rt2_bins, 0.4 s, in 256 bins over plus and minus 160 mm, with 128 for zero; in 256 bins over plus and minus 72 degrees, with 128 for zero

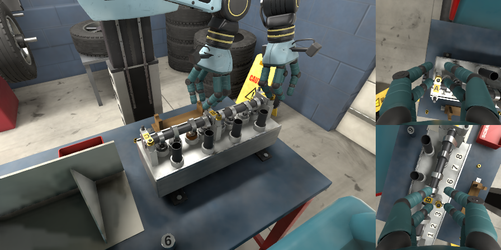R 430 50 204, 10 -27 -96, -94 -35 0, 20, tips 19 -18 131, 19 18 131, -19 18 131, -19 -18 131. L 490 252 202, 29 6 -96, 17 -99 -1, 20, tips 19 18 131, 19 -18 131, -19 -18 131, -19 19 131. Base. Camera 800 -191 509, -66 35 -66, 47 89 0

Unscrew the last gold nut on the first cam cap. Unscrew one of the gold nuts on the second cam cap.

0 118 131 128 128 128 47 208 128 128 128 128 128 128 128 128 128 128 128 128 124 119 127 128 128 47 209 128 128 128 128 128 128 128 128 128 128 128 128 128 128 128
